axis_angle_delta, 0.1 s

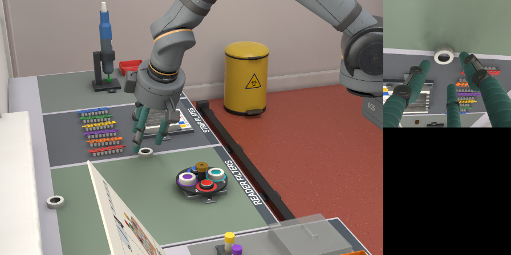R 594 -243 46, 14 -38 -91, 65 73 -20, 53. Camera 824 927 643, -25 -86 -43, -96 28 0

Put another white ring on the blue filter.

position: 0.1 -0.3 -1.0
